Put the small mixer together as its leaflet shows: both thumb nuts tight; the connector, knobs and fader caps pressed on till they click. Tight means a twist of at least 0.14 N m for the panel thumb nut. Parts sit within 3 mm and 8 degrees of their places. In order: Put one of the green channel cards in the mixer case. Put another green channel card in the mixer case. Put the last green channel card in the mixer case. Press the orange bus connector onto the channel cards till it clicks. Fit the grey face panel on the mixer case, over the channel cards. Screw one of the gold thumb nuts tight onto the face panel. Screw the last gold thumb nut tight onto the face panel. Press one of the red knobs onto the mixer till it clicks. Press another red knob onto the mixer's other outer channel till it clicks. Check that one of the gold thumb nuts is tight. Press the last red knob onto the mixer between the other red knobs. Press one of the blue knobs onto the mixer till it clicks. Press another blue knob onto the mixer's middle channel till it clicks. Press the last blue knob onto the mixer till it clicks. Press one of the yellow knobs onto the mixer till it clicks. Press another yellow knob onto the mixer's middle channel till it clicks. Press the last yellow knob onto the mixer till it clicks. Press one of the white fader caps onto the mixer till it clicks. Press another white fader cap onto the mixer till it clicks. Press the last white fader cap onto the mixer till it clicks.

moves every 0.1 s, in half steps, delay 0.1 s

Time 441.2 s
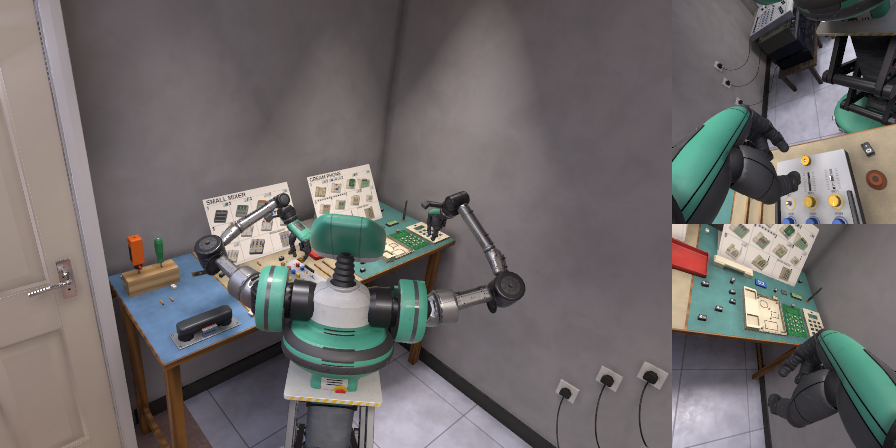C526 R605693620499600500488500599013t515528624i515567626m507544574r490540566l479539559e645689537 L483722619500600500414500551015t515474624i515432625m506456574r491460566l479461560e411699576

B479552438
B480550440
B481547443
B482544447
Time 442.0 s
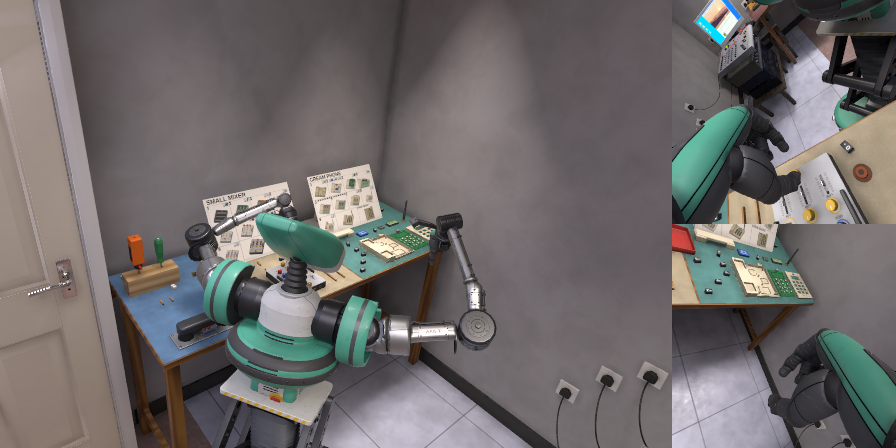C526 R596692579500600500518500598013t515528624i515567626m507544574r490540566l479539559e608689486 L480722614500600500434500575015t515474624i515432625m506456574r491460566l479461560e398699596

B489526469
B491521473
B492517479
B494513484
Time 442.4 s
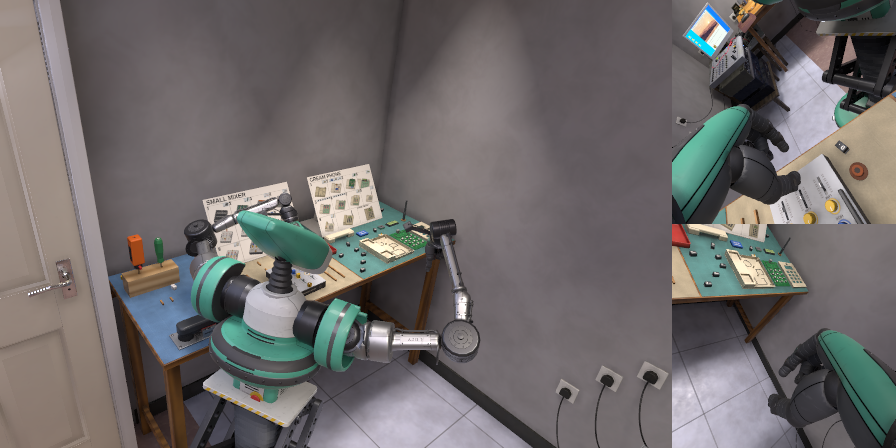C526 R591692568500600500527500596013t515528624i515567626m507544574r490540566l479539559e595689474 L479722614500600500440500580015t515474624i515432625m506456574r491460566l479461560e395699603

B496509490
B498505495
hold
hold
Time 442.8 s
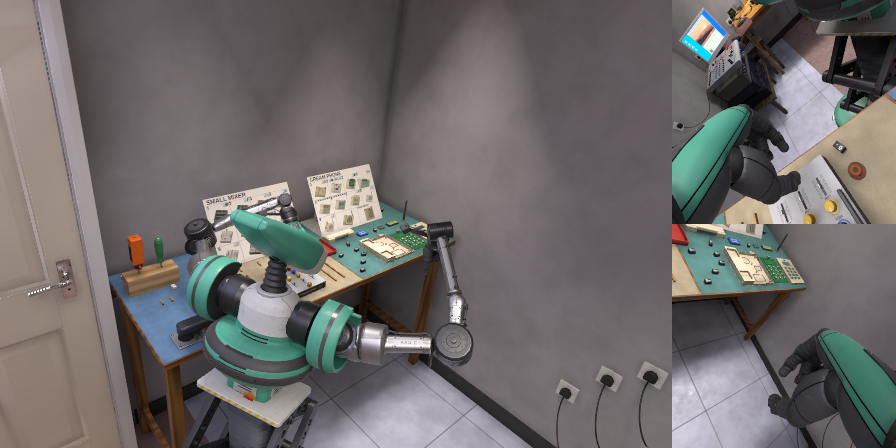C526 R590693565500600500529500596013t515528624i515567626m507544574r490540566l479539559e590689470 L478722613500600500442500582015t515474624i515432625m506456574r491460566l479461560e394699605

hold
hold
hold
L493494504500492500500
L488488508500482500500
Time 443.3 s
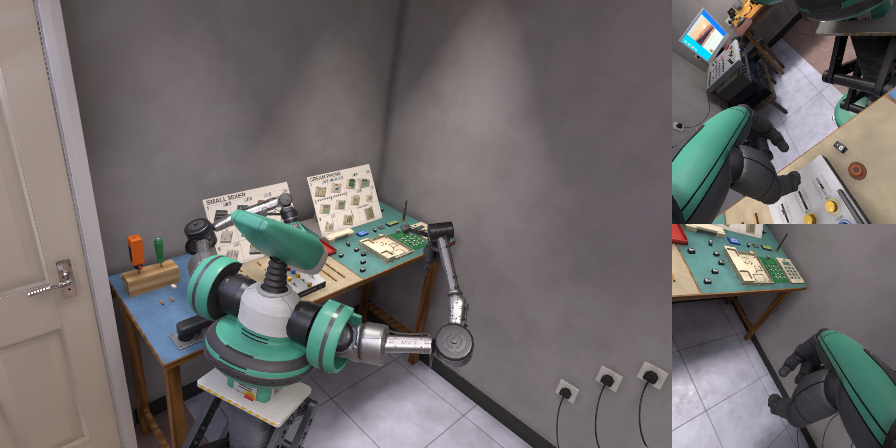C526 R590693565499600500529500596013t515528624i515567626m507544574r490540566l479539559e590689470 L478722613500600500442500582015t515474624i515432625m506456574r491460566l479461560e394699605

L478478517500464500500
L466470525500448500500
L452458536500428500500
L442450540500416500500
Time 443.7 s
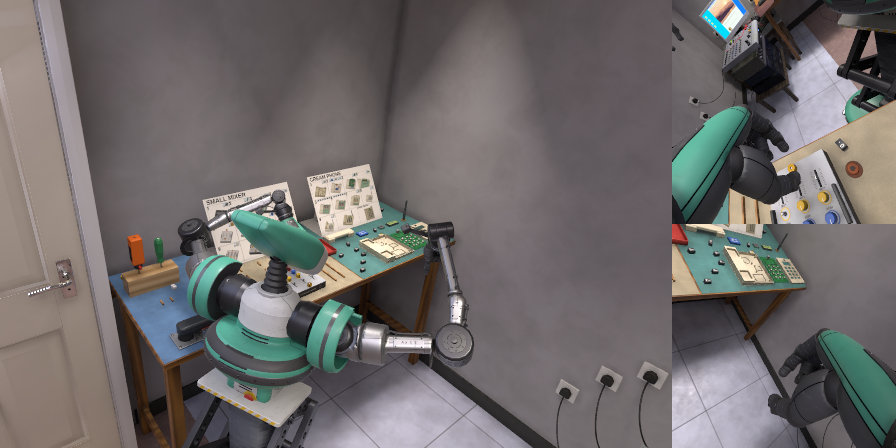C526 R590693565499600500529500596013t515528624i515567626m507544574r490540566l479539559e590689470 L474719617500600500425500566015t515474624i515432625m506456574r491460566l479461560e388699602

L438444545500408500500
L438444545500406500500e435484451
L438444545502404499500
L438446545500406500500
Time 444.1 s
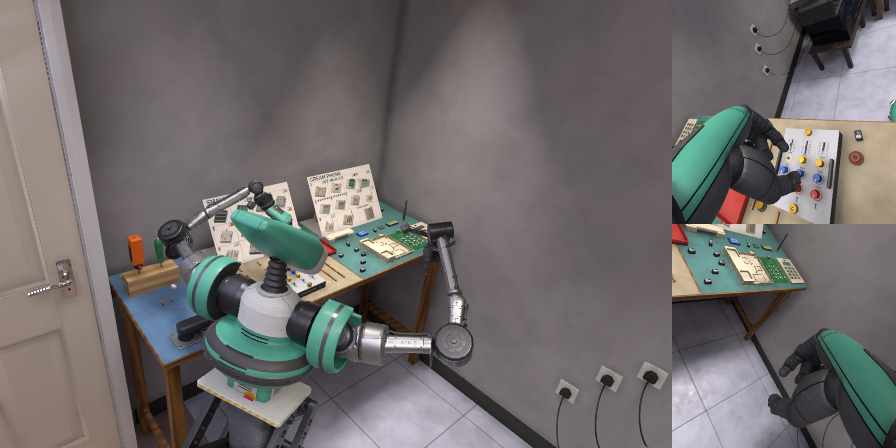C526 R590693565499600500529500596013t515528624i515567626m507544574r490540566l479539559e590689470 L462708625500600499401500511015t515474624i515432625m506456574r491460566l479461560e374697593

L440446544500406500500
L442446543500410500500
L448452538501420502500
L459462532501434502500
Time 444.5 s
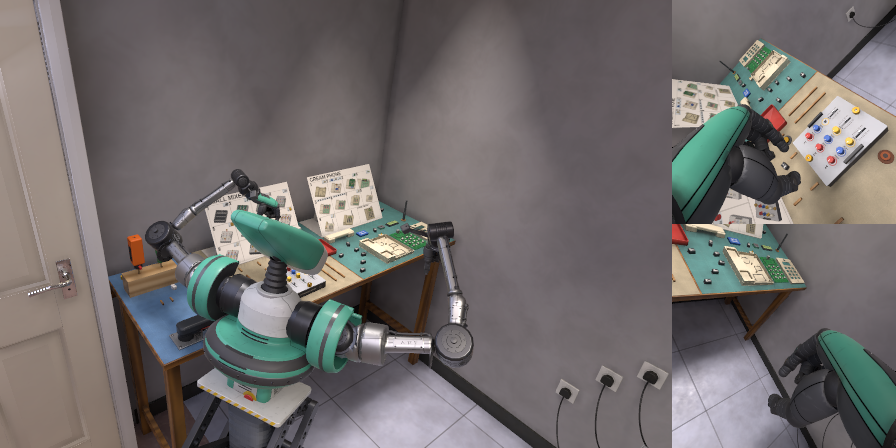C526 R590693565499600500529500596013t515528624i515567626m507544574r490540566l479539559e590689470 L450698634501600500415500448015t515474624i515432625m506456574r491460566l479461560e368695587

L474474522501454502500
L483484514499470503500
L492492505499486503500
hold
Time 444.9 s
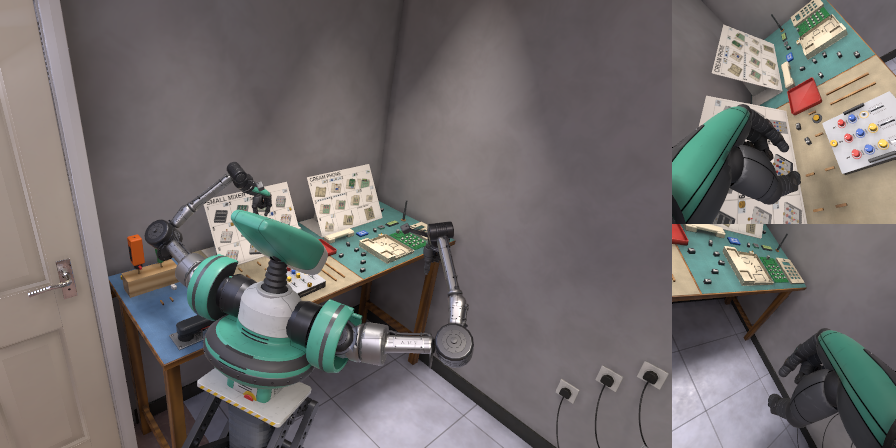C526 R590693565499600500529500596013t515528624i515567626m507544574r490540566l479539559e590689470 L444692639500600500438500421015t515474624i515432625m506456574r491460566l479461560e369693587

hold
hold
B500499503
B502496512
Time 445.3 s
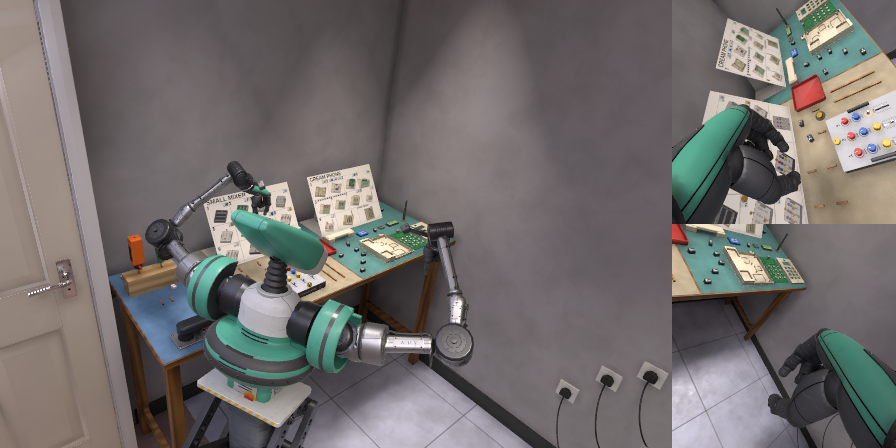C526 R590693565499600500529500596013t515528624i515567626m507544574r490540566l479539559e590689470 L443691639500600500440500420015t515474624i515432625m506456574r491460566l479461560e369693587

B504491525
B506485539
B508481551
B510477562
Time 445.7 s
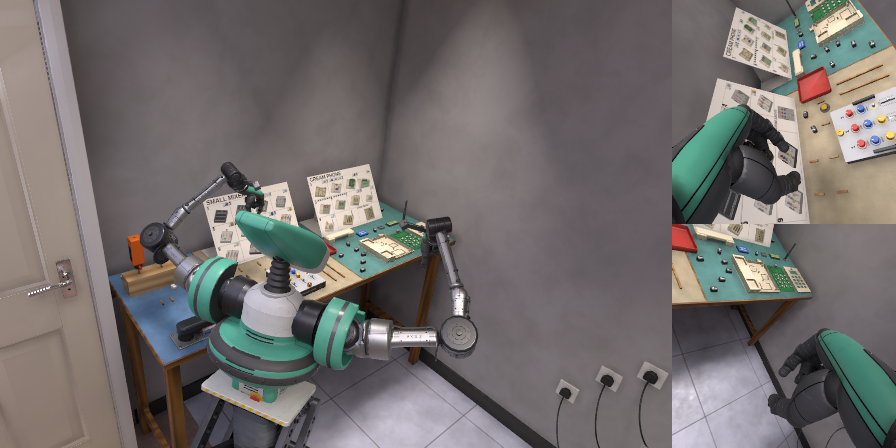C526 R588693575500600500521500598013t515528624i515567626m507544574r490540566l479539559e595689478 L436691637500600500447500415015t515474624i515432625m506456574r491460566l479461560e367693581

B512475570
B513472577
B514471581
B514470582
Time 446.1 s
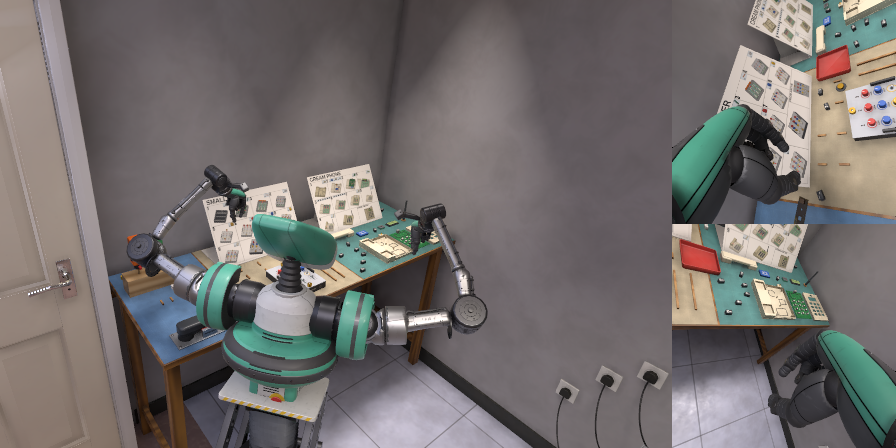C526 R582693598499600500501500600013t515528624i515567626m507544574r490540566l479539559e607689503 L421691629500600500464500407015t515474624i515432625m506456574r491460566l479461560e364693561

B514471580
B513473576
B511475569
B509478560
